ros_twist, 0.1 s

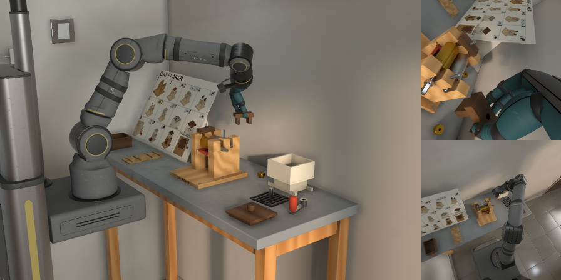R 493 -138 225, 28 -10 -96, 31 95 -1, 21, tips 13 22 104, 18 55 105, 3 55 105. Base. Camera -492 -1412 610, 54 79 -28, 83 -56 -1

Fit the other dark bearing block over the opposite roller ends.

twist: {linear: {x: -0.052, y: 0.140, z: -0.022}, angular: {x: 0.00, y: 0.00, z: 0.55}}
gripper: {position: 0.007}
thumb: {thumb_x: 0.000, thumb_y: 0.000, thumb_z: 0.000}
index: {index_x: 0.000, index_y: 0.000, index_z: 0.000}
middle: {middle_x: 0.000, middle_y: 0.000, middle_z: 0.000}
cmd_vel: {linear: {x: 0.000, y: 0.000}, angular: {z: 0.00}}
